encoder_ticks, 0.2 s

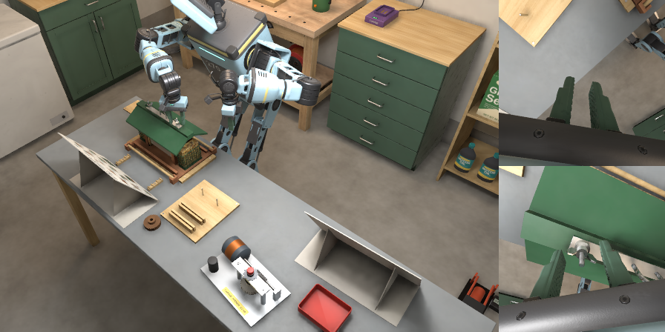R joints 130 -7 -101 71 -71 84 39, 481 104 243, 0 0 -100, 58 -82 0, 44. L joints 144 72 -100 116 -73 103 -12, 403 368 316, 0 0 -100, -84 -54 0, 20. Torso joints 432. Base. Camera 1304 1346 1440, -50 -49 -72, -68 73 -3
3529,1973,901,2852,1245,3000,2494,44,3689,2866,908,3370,1213,3217,1911,20,432,0,0,2048

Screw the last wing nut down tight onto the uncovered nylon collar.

3529,1973,901,2852,1245,3000,2494,6,3689,2866,908,3369,1213,3217,1911,20,432,0,0,2048
